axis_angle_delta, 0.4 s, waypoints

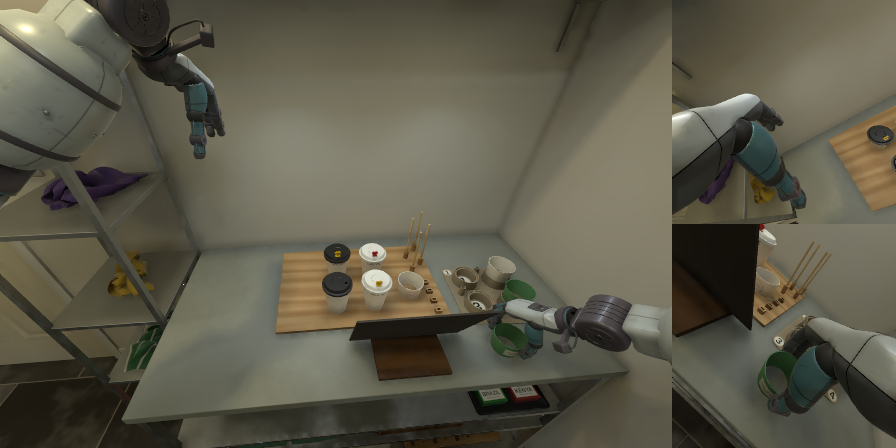R 497 -546 54, 0 -1 -100, 98 22 -1, 74, tips 22 10 154, 34 105 155, 9 104 155. L 743 196 561, 0 0 -100, -100 0 0, 119, tips 22 14 152, 30 -130 154, 6 -130 154. Base. Camera 137 -10 748, 81 -10 -58, -12 -99 0

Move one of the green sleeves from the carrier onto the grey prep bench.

right position: 0.2 0.0 -0.6; rotation: -0.14 -0.99 -0.04 0.5; gripper: 7.2; thumb: 0.0 0.1 0.0; index: 0.0 0.0 0.0; middle: 0.0 -0.2 0.0
left position: 0.0 0.0 0.0
base: 0.0 0.0 0.0
